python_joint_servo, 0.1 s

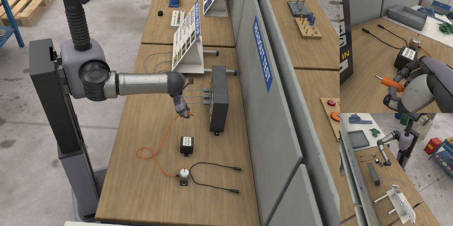R joints 88 14 55 91 72 100 28, 471 -108 75, 47 -22 -86, -42 -91 1, 3, tips 15 27 90, 15 47 91, 5 38 52, -9 36 47. Torso joints 844. Base. Camera 49 -1067 1135, 22 67 -71, 95 -32 0
arm.servo_j([1.534, 0.241, 0.956, 1.594, 1.249, 1.738, 0.491])
arm.gripper.move(0.003)
arm.move_thumb(0.015, 0.027, 0.090)
arm.move_index(0.015, 0.047, 0.091)
arm.move_middle(0.005, 0.038, 0.052)
arm.move_ring(-0.009, 0.036, 0.047)
torso.move(0.844)
base.move(0.000, 0.000, 0.000)

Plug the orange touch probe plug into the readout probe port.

arm.servo_j([1.451, 0.051, 0.978, 1.242, 1.264, 1.715, 0.365])
arm.gripper.move(0.000)
arm.move_thumb(0.015, 0.033, 0.088)
arm.move_index(0.016, 0.041, 0.088)
